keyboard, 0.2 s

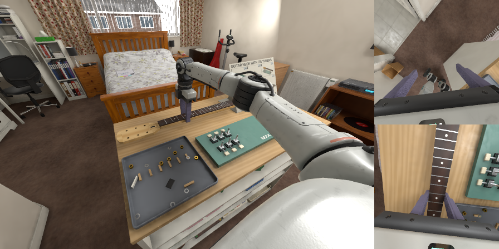R -9 401 570, 0 100 0, 45 0 -89, 47. L -470 264 51, 0 100 0, 17 0 99, 128. Base. Camera 466, 0 62 78, 100 0 0

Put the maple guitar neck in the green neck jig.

R> d2 r26 s2 x10
